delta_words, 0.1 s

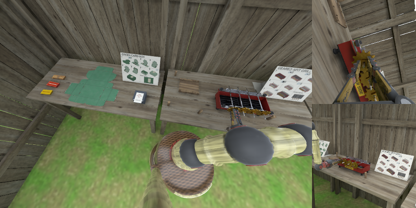R 643 797 346, 18 1 98, 25 -97 -4, 22. Base. Camera 919, 0 88 47, 100 0 0

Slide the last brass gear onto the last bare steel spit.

R right 1 away 5 tipaway 1 tipleft 8 close 21 B500500500
